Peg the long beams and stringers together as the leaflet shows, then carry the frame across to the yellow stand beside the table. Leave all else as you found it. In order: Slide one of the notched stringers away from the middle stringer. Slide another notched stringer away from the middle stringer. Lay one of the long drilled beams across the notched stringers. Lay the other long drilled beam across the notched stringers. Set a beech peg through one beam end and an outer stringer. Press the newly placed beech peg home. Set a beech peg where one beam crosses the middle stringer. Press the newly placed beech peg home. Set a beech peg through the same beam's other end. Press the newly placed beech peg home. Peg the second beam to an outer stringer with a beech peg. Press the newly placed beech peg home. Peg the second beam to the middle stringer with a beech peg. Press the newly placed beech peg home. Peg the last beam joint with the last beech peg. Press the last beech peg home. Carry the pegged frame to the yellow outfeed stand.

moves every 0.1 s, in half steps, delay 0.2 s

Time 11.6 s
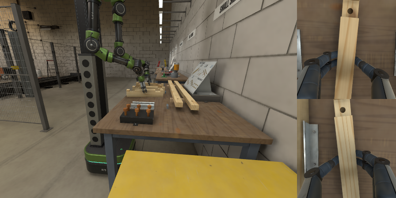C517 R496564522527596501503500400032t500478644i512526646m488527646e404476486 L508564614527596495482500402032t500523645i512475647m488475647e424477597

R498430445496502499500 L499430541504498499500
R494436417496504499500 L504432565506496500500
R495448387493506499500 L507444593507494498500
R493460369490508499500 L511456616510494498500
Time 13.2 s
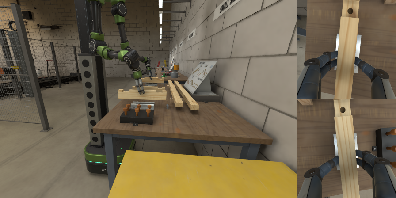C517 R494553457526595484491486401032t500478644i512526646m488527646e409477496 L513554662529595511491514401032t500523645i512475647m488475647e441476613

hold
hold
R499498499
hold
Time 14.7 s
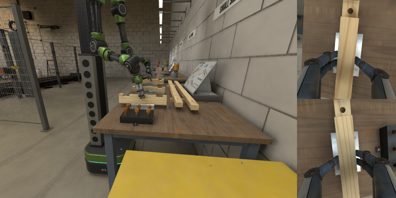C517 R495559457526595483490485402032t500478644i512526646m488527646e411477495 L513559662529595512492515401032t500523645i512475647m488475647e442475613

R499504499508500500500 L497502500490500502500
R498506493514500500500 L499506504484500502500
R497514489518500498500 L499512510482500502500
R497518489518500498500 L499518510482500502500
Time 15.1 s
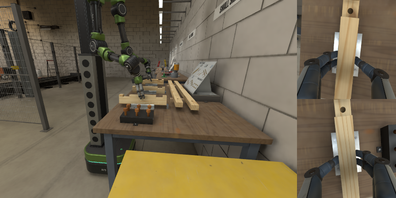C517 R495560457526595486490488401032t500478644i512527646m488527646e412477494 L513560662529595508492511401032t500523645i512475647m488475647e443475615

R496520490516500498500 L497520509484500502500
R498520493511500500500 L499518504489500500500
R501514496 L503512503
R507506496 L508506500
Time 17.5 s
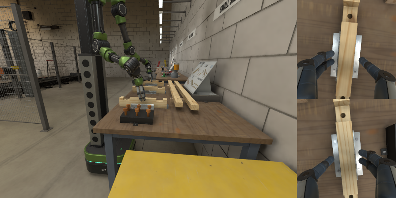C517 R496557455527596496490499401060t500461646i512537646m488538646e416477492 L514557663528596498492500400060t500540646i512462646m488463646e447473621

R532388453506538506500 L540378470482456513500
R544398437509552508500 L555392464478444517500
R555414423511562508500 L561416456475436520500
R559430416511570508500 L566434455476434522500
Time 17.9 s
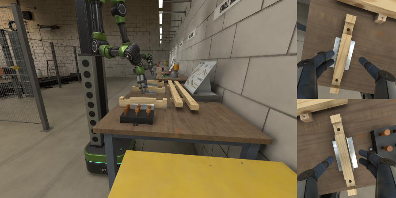C517 R501538448524597494471501404060t500461646i512537646m488538646e417477491 L520537659521598496514493401060t500540646i512462646m488462646e446474617

R561446414510572507500 L563450455476432522500
R559458413510572507500 L561460456476432522500
R559466413511572508500 L561470456476432522500
R559472413511572508500 L561476456478432523500
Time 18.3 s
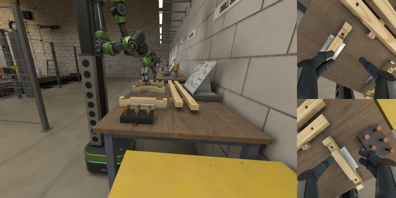C517 R511528433516598492435504425060t500461646i512538646m488538646e427477482 L531528651511599489553485416060t500540646i512462646m488462646e450473617

R559478413511574508500 L561480456479432524500
R561484414510572507500 L561484456479432524500
R561488414509572508500 L561488456479432524500
R559490416509570508500 L559492459482434524500
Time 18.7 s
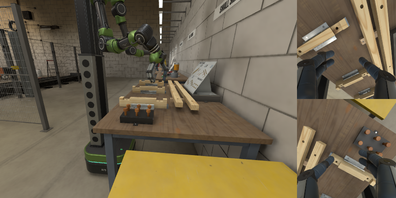C517 R521524418507600495409505460060t500461646i512538646m488538646e437474472 L542524644502598479583487446060t500540646i512462646m488462646e454472617

R551492424507562507500 L555494464485442521500
R543494436506554506500 L545496468488450519500
R529496453503538503500 L532496478490464513500
R518496470501526501500 L520496486494476509500
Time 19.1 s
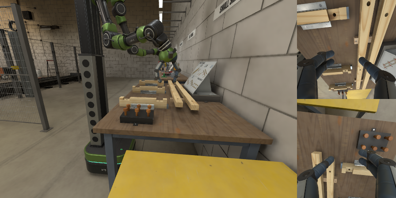C517 R531523404501600499400501497060t500461646i512538646m488538646e448469463 L552523637497595469598496480060t500540646i512462646m488462646e460470616

R508498486 L507498493496488504500
R501498496500506500500 L501498499499494501500
hold
hold
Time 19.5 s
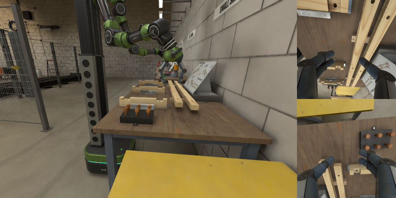C517 R533523400500600500400500508060t500461646i512538646m488538646e451466460 L554523635497594466600500491060t500540646i512462646m488462646e461470616

hold
B500501500
B503507500
B508519500
B515533500
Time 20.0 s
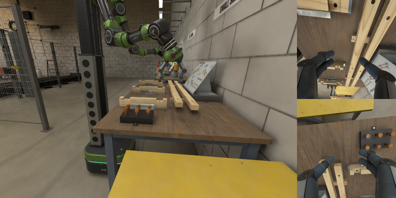C517 R533523401500600500400500509060t500461646i512538646m488538646e452466461 L554523635497594466600500491060t500540646i512462646m488462646e462470617

B519544499
B523552499
B524557500
B524557500
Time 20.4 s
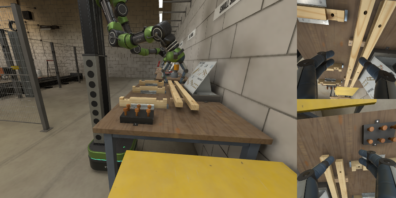C517 R540523414500600500400500509060t500461646i512538646m488538646e460467477 L562523648497594467600500491060t500540646i512462646m488462646e471470633

L494496494 B522551499
B519542499
B514531500
B508519500
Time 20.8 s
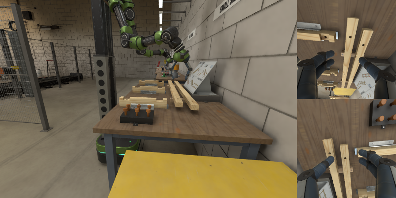C517 R553522437500600499400500509060t500461646i512538646m488538646e471467498 L575524671497594466600500491060t500540646i512462646m488462646e482470653

hold
hold
hold
hold
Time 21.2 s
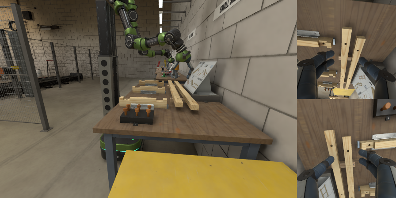C517 R556523443500600499400500509060t500461646i512538646m488538646e474467502 L578523677497594466600500491060t500540646i512462646m488462646e484470658

hold
hold
hold
hold
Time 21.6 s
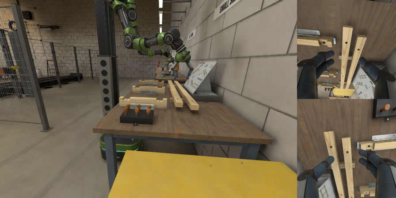C517 R555523442500600500400500509060t500461646i512538646m488538646e474466502 L577523676497594467600500491060t500540646i512462646m488462646e484470658

hold
hold
R497502500 L497500500
R499512501e504510499 L499512501e504510501
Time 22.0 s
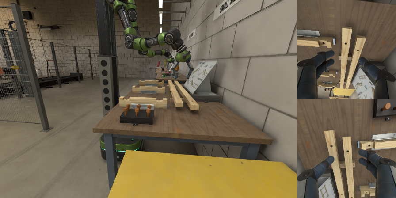C517 R556523442500600500400500509060t500461646i512538646m488538646e474467502 L578523676497594466600500491060t500540646i512462646m488462646e484470658

R500526503e504526499 L499528501e504528501
R499544501e504542499 L499546501e503544500
R499556501e501550499 L500558500e503550500
R497560500e501552499 L499560499e503552500
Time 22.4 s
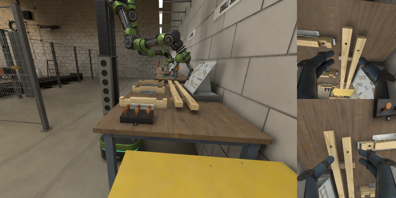C517 R556526442500600500400500509060t500461646i512538646m488538646e474470502 L578526676497594466600500491060t500540646i512462646m488462646e484474658

R497558500e501552499 L497558500e503552500
R497554500e501552499 L497552500e503552500
R497550500e503552497 L497550500e503552500
R497550500e503552497 L499550501e503552500
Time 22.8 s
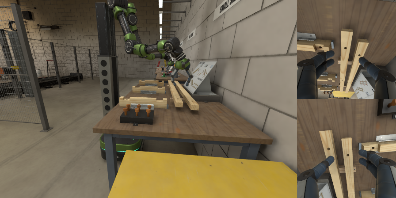C517 R556536442500600500400500509060t500461646i512538646m488538646e474479502 L578536676497594466600500491060t500540646i512462646m488462646e484483658

R499550501e503552497 L499552501e503552500
R499552501e503552500 L499554501e503552500
R499552501e503552500 L497552500e503552500
R497544500e501552499 L497542500e503552500
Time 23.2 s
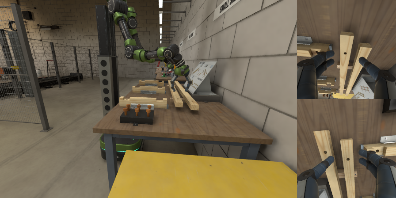C517 R556545442500600500400500509060t500461646i512538646m488538646e474488502 L578546676497594466600500491060t500540646i512462646m488462646e484492658

R497530500e501542499 L497528500e503544500
hold
hold
hold
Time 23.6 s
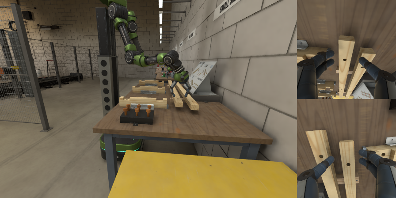C517 R556553442500600500400500509060t500461646i512538646m488538646e474496502 L578553676497594466600500491060t500540646i512462646m488462646e484500658

hold
hold
R499504499 L497506500
R497510497 L496514499
R496526496 L494528500
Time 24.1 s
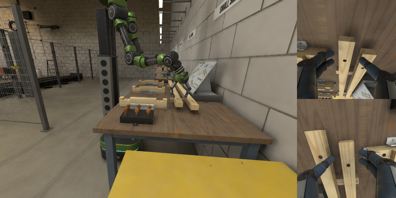C517 R556553442500600500400500509060t500461646i512538646m488538646e474496502 L578553676497594466600500491060t500540646i512462646m488462646e484500658

R496538499 L494542500
R496548499 L496550501499502499500
R497546500 L497550500
R499538501 L499540501
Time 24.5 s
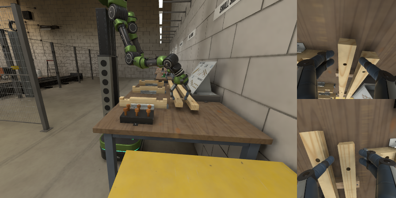C517 R555559442500600500400500509060t500461646i512538646m488538646e474496502 L577559676497594466600500491060t500540646i512462646m488462646e484500658

R499526501 L500528500
hold
L497504500
L497500500
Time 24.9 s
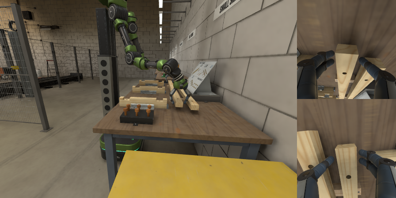C517 R555564442500600500400500509060t500461646i512538646m488538646e474496501 L577565676497594466600500490060t500540646i512462646m488462646e485499658

hold
hold
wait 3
R499498501
hold
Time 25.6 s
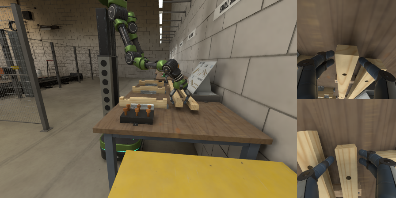C517 R555564442500600500400500509060t500461646i512538646m488538646e474496501 L577565676497594466600500490060t500540646i512462646m488462646e485499658

hold
Rt500505500i500495501m500495501 Lt500495500i500505500m500505500
hold
Rt500505500i500495500m500495500 Lt500495500i500505500m500505500
Rt500505500i500495500m500495500 Lt500495500i500505500m500505500
Rt500505500i500494500m500494500 Lt500494500i500505500m500505500
Rt500505500i500495500m500495500 Lt500494500i500505500m500505500
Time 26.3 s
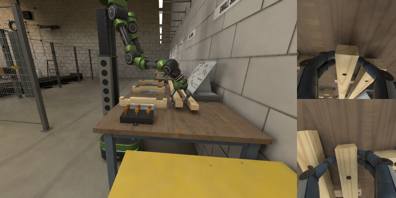C517 R555564442500600500400500509050t500466646i512533647m488533647e474496501 L577565676497594466600500490050t500534646i512467647m488467646e485499658

Rt500505500i500499500m500499500 Lt500494500i500501500m500501500
Rt500501500i500499500m500499500 Lt500498499i500501500m500501500
Rt500511497i500491498m500491498 Lt500489496i500509498m500509498
Rt500521493i500482495m500482495 Lt500479492i500517495m500517495
Rt500528488i500476492m500476492 Lt500472489i500523493m500523493
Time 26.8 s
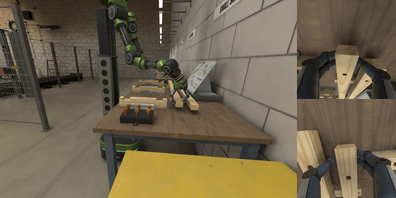C517 R555564442500600500400500509040t500471645i512529647m488529647e474496501 L577565676497594466600500490040t500528645i512471646m488471646e485499658

Rt500527490
R499492501t500526490i500476493 L499492501t500474490
R499482501m500476493 L499482501
R494464500 L494462500
R489442500 L487440502
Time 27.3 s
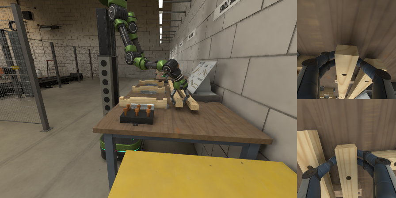C517 R555564442500600500400500509038t500473645i512528647m488528647e474496501 L577565676497594466599500490039t500527645i512471646m488471646e485499658

R472430500 L470430502500498503500
R451432502501500501500 L449432504
R421450501501500504500 L419450503
R394472500 L394472503499500504500
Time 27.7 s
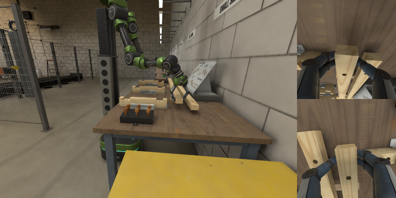C517 R553555442500600500400500509038t500473645i512528647m488528647e471498503 L575556676497594466600500490039t500527645i512471646m488471646e481501657

R373490502500500506500 L373490502500500506500
R361498502500500506500 L363498504500500506500
R360500504500500506500 L360502504500500506500
R360502504500500506500 L360502504499500507500
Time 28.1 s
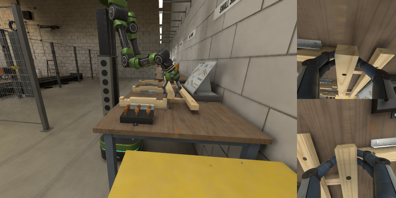C517 R535551442498600500400498509038t500473645i512528647m488528647e460503510 L557551677495594466600502491039t500527645i512471646m488471646e466505651

R360502504500500506500 L360502504500500508500
R359502502500500508500 L359502502500500508500
R359502502 L357504504500500508500
R359502502502500507500 L357504504
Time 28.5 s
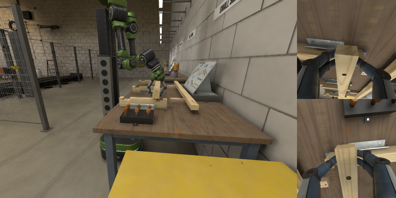C517 R512551443495600500401495509038t500473645i512528647m488528647e450506518 L533552677492594466599505491039t500527644i512471646m488471646e452507642

R361502502502500507500 L359504502499500507500
R361500502502500507500 L360502504500500508500
R370500502500500506500 L370502502
R385500503500500506500 L385502503500500506500
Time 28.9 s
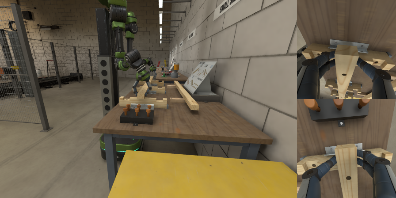C517 R488552444492600501401492509038t500473645i512528647m488528647e444507525 L509552678489594466599508491039t500527644i512471646m488471646e443506630

R410500502 L408502503500500506500
R436500503 L435500504
R462500502500500503500 L462500502
R482498502 L482500502
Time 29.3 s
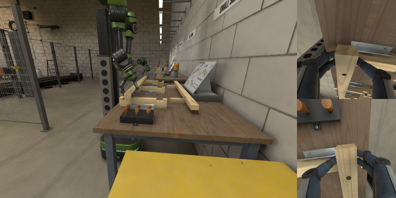C517 R470552444489599501401489509038t500473645i512528647m488528647e442507530 L490553679487593467599511491039t500527644i512471646m488471646e442504622

hold
hold
R499498501
hold
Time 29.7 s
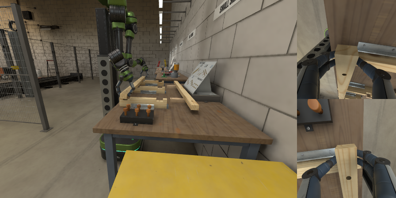C517 R466553445488599501401488509038t500473645i512528647m488528647e442507530 L487553679486593467599512491039t500527644i512471646m488471646e443504621

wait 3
L497500503
hold
hold
L500498503
hold
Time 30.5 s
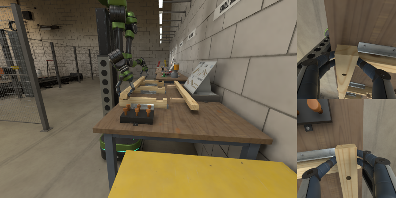C517 R466553445488599501401488509038t500473645i512528647m488528647e442507530 L487553679486593467599512491039t500527644i512471646m488471646e443504621

hold
R500506500 L501508501500498503500
R503514500500500503500 L501518501
R503518500 L501522501500500503500t500475491i500523493m500523493
R501514499 L501518501
R500508500 L501510501
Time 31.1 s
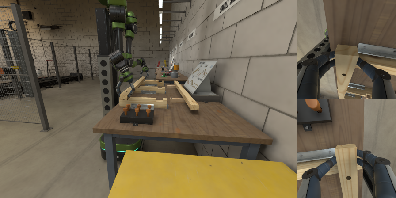C517 R467555445487599501401487509038t500473645i512528647m488528647e442507530 L487556679485593467599513491039t500527645i512471646m488471646e442504621

R503504500 L503504503
L504500501
R504500499 L504500501
R503502500498500493500 L501504501500498494500
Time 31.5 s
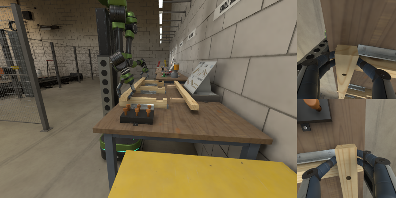C517 R467556445486599501401486509038t500473645i512528647m488528647e442507530 L488557679484593467599514491039t500527645i512471646m488471646e442504622

R500508500498500484500 L500508503500498486500
R497512500498500482500 L499514501500498483500
R497516500498500482500 L499516501500500483500
R500514500498500487500 L500516503498500487500
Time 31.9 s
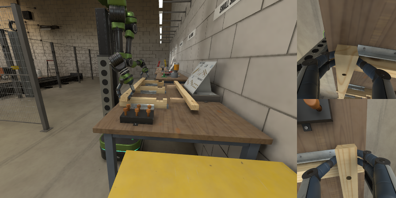C517 R467558445492600501401492509038t500473645i512529647m488529647e441507531 L487558679490594466599508491039t500527644i512471646m488471646e443504620

R500512500498500490500 L500512503500500492500
R500506500 L500508503
R500502500
R500500500
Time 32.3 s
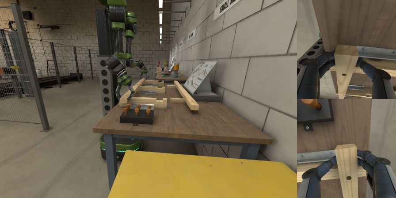C517 R466560445499600500400499509038t500473645i512529647m488529647e441507532 L487561679495594466600502491039t500527644i512471646m488471646e444504619

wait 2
R500502500t500513497i500487497m500487497 L500502503t500487497i500512497m500512497
Rt500501500i500499500m500499500 Lt500499500i500501500m500501500
Rt500499500i500501500m500501500 Lt500501500i500499500m500499500
Rt500498500i500503500m500503500 Lt500502500i500498500m500498500
Rt500497500i500503500m500503500 L500502500499500499500t500503500i500497500m500497500
Rt500492500i500507500m500507500 Lt500509500i500492500m500492500
Rt500491501i500507500m500507500 Lt500509500
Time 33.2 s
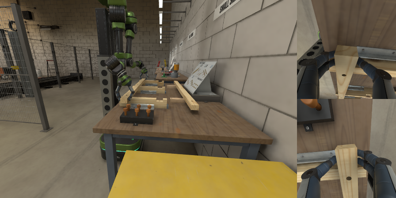C517 R466560444499600499400499509044t500470645i512532647m488532647e441507532 L487561679495594466600502491044t500529645i512468646m488468647e444504619

Ri500505500m500505500 Li500496500m500496500
Rt500497500
hold
R499494501 L499494501t500501501
